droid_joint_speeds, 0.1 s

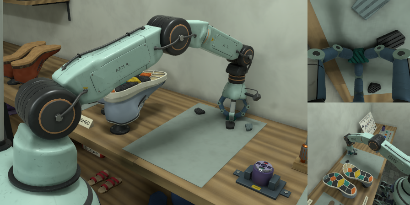R joints 7 55 49 2 66 -156, 642 -77 6, -1 0 -100, -85 52 1, 26, tips 0 -21 133, 18 10 133, -18 10 133. Torso joints 184. Base. Camera -301 -620 542, 63 66 -41, 72 -70 0

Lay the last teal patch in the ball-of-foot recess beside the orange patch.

[0.00, -0.01, 0.01, 0.00, 0.00, 0.00, 0.93, 0.000, 0.022, -0.008, -0.015, -0.014, -0.005, 0.011, -0.013, -0.007, 0.000, 0.000, 0.000, 0.00]
